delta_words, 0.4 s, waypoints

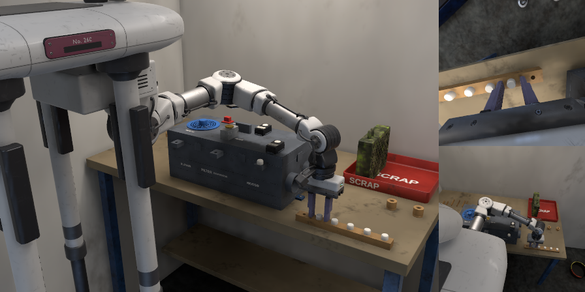R 261 651 1123, 0 100 0, -81 0 59, 34. Base. Camera 670, -1 37 93, 100 2 0

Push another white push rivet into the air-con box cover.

R right 0 tipaway 0 close 34 B500500500
